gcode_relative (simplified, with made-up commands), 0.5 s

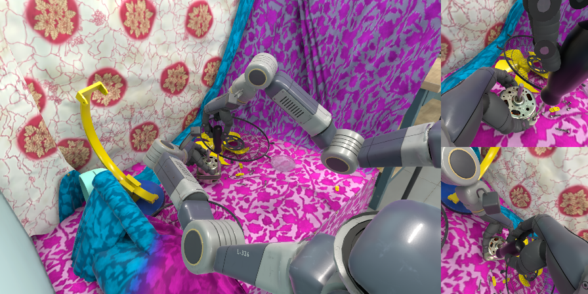R 628 -24 192, 1 0 -100, 94 34 1, 20, tips 16 29 124, 23 64 125, 6 65 125, -10 42 56, -22 41 51. L 675 -16 61, -28 -58 -76, -90 43 0, 68, tips 15 -6 125, 23 -88 125, 6 -89 126, -11 -43 56, -22 -42 51. Camera 73 441 675, 61 -52 -59, -66 -75 -2

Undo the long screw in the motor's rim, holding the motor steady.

T1 G91 G1 X-2.6 Y-9.5 Z-0.7 A0.4 B-3.5 C58.2 S4.9
T1 M100 (thumb) 0.0 1.5 -0.9
T1 M100 (index) -0.1 -1.5 -0.4
T1 M100 (middle) 0.0 -1.1 -0.6
T2 G91 G1 X0.0 Y0.0 Z0.0 A0.0 B0.0 C0.0 S53.3
